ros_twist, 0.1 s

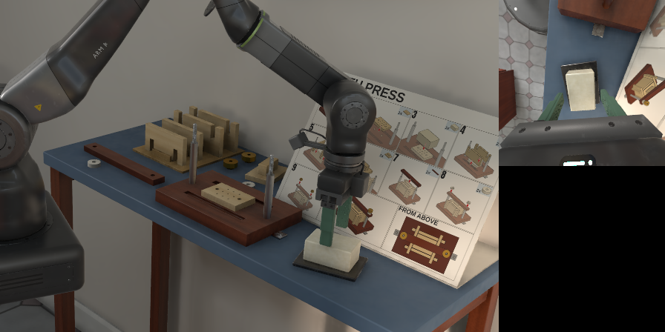R 572 -266 69, 0 0 -100, 79 61 0, 70. Camera -157 -1283 698, 44 81 -39, 89 -45 7

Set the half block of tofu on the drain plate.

twist: {linear: {x: -0.004, y: -0.002, z: -0.092}, angular: {x: 0.00, y: 0.00, z: 0.00}}
gripper: {position: 0.070}
